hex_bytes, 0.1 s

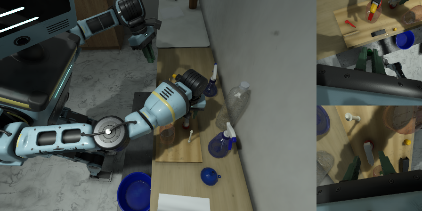R 99 615 385, -1 100 0, -100 -1 4, 44. L -54 464 591, 29 94 -18, -53 -1 -85, 13. Base. Camera 720, -4 81 58, 100 5 0

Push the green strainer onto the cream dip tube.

80080080080080080098F800800800800800800FFF800800800
